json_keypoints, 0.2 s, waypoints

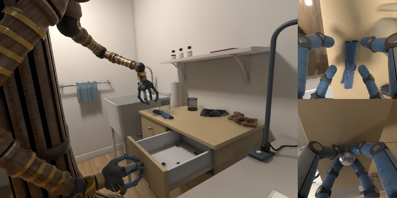R 256 -172 44, 98 15 -14, -21 68 -70, 26, tips 0 -21 178, 22 1 178, 0 25 178, -25 1 179. L 602 280 253, 24 0 -97, 69 70 17, 80, tips 0 50 179, 50 0 179, 0 -50 179, -50 0 179. Base. Camera 0 -781 494, 48 86 -18, 86 -50 -7
{"right": {"points": [138.8, -190.5, 61.7, 261.0, -187.8, 60.7, 251.3, -156.3, 28.2], "thumb": [0.0, -21.4, 178.2], "index": [22.1, 0.6, 178.2], "middle": [-0.4, 24.6, 178.4], "ring": [-25.0, 0.6, 179.0]}, "left": {"points": [573.0, 279.7, 369.8, 636.2, 314.6, 261.8, 567.5, 244.6, 244.8], "thumb": [0.0, 49.5, 178.8], "index": [49.7, 0.0, 178.6], "middle": [-0.1, -49.6, 178.6], "ring": [-49.8, 0.1, 179.0]}, "base": [0.0, 0.0, 0.000]}

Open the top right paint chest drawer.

{"right": {"points": [130.2, -193.1, 61.4, 250.8, -185.9, 55.1, 244.5, -164.9, 33.5], "thumb": [-1.0, -10.4, 172.2], "index": [3.1, 2.5, 167.2], "middle": [-0.4, 4.4, 167.4], "ring": [-1.8, 0.4, 166.7]}, "left": {"points": [572.8, 279.4, 370.0, 635.9, 314.4, 262.1, 567.3, 244.5, 245.0], "thumb": [0.0, 49.4, 178.8], "index": [49.8, -0.1, 178.5], "middle": [-0.1, -49.7, 178.6], "ring": [-50.0, 0.1, 178.9]}}
